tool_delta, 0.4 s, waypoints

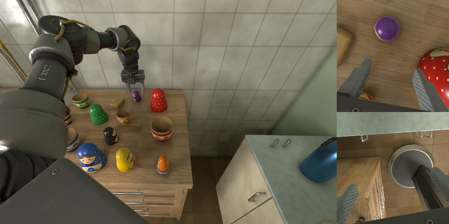R 363 261 55, 0 100 0, 14 0 -99, 110. L -178 455 665, 1 99 11, 100 0 -2, 64. Base. Head 31 43. Camera 562, 0 68 73, 100 0 0

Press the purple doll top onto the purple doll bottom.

R500500500500500500500 L552477516501509500500
